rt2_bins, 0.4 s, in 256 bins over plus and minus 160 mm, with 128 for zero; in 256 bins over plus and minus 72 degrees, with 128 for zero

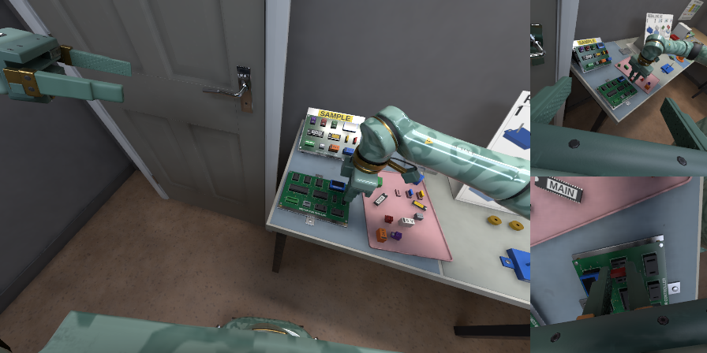R 466 -187 63, -1 -1 -100, -98 21 0, 18. L 418 248 373, 38 -85 -37, -87 -46 16, 110. Base. Camera 153 8 514, 61 6 -79, 10 -100 0

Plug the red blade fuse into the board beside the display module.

0 128 129 124 128 128 128 255 128 128 128 128 128 128 0 128 128 128
